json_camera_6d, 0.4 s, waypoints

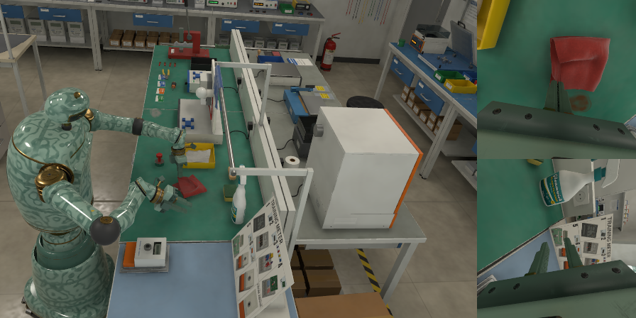R -213 200 1642, 81 41 42, 58 -69 -44, 30. L -291 78 1992, -1 88 47, 43 43 -79, 1. Base. Camera 2107, 9 -81 -58
{"right": {"position": [-0.213, 0.200, 1.642], "rotation": [-0.110, -0.601, 0.791, 0.575, -0.688, -0.443], "gripper": 0.030}, "left": {"position": [-0.291, 0.078, 1.992], "rotation": [0.902, -0.194, 0.386, 0.431, 0.429, -0.794], "gripper": 0.001}, "base": [0.000, 0.000, 0.000]}

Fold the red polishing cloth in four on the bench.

{"right": {"position": [-0.213, 0.200, 1.642], "rotation": [-0.110, -0.602, 0.791, 0.575, -0.688, -0.443], "gripper": 0.030}, "left": {"position": [-0.289, 0.070, 1.968], "rotation": [0.868, -0.234, 0.438, 0.496, 0.370, -0.785], "gripper": 0.000}, "base": [0.000, 0.000, 0.000]}
